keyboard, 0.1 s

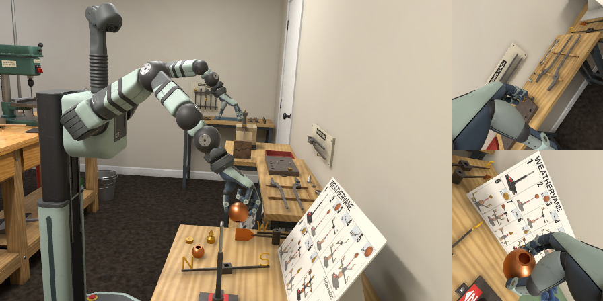R 54 360 868, -3 98 -19, 100 2 -4, 45, tips 13 8 104, 20 66 105, 5 66 105, -9 36 47. L 28 237 1671, -1 100 0, -98 -1 20, 81, tips 13 10 103, 18 -89 104, 3 -89 105, -11 -90 102. Base. Camera 582, 1 23 97, 100 -5 0

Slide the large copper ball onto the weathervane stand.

R> a4 r7 s10 i3 e3 x14 L> s1
